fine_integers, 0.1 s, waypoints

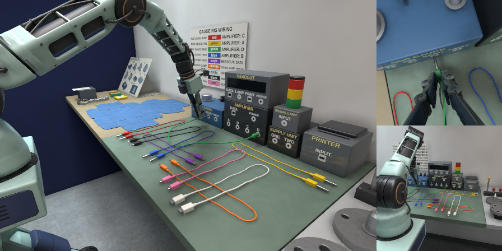R 714 205 61, 33 0 -94, 0 -100 -1, 12. Base. Camera 131 -537 355, 54 77 -35, 81 -58 -3
71432,20541,6054,-30927,30,-5232,1189,0,0,0

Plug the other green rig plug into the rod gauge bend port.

72990,20658,6054,-30967,248,-5289,0,10,7,0
